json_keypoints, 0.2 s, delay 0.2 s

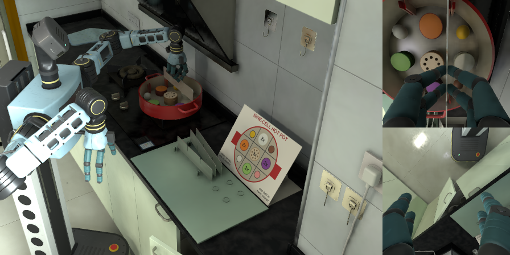R 329 -291 339, 0 0 -100, 0 100 0, 112, tips 19 -66 131, 19 66 131, -19 66 131, -19 -66 131. L 393 534 194, 0 0 -100, 74 67 0, 0, tips 19 7 130, 19 -5 130, -19 -5 130, -19 7 130. Base. Camera 784 -1273 1213, -14 80 -58, 98 18 0
{"right": {"points": [328.5, -290.7, 458.7, 328.5, -356.4, 338.5, 328.5, -224.7, 338.8], "thumb": [18.6, -65.9, 131.1], "index": [18.6, 65.7, 131.2], "middle": [-18.6, 65.7, 131.2], "ring": [-18.6, -65.7, 131.2]}, "left": {"points": [393.3, 534.0, 314.3, 400.7, 540.8, 194.3, 385.8, 527.4, 194.3], "thumb": [18.7, 6.7, 129.6], "index": [18.6, -4.8, 129.9], "middle": [-18.6, -4.7, 130.4], "ring": [-18.6, 6.8, 130.3]}, "base": [0.0, 0.0, 0.000]}

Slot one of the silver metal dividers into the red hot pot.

{"right": {"points": [328.5, -290.8, 458.7, 328.5, -356.3, 338.5, 328.5, -224.6, 338.8], "thumb": [18.6, -65.8, 131.2]}, "left": {"points": [399.0, 538.3, 304.1, 406.8, 545.3, 184.1, 391.5, 531.5, 184.1], "thumb": [18.7, -14.3, 116.5], "index": [18.6, 27.2, 105.8], "middle": [-18.6, 28.3, 103.4], "ring": [-18.6, -27.5, 105.4]}, "base": [0.0, -0.1, 0.000]}
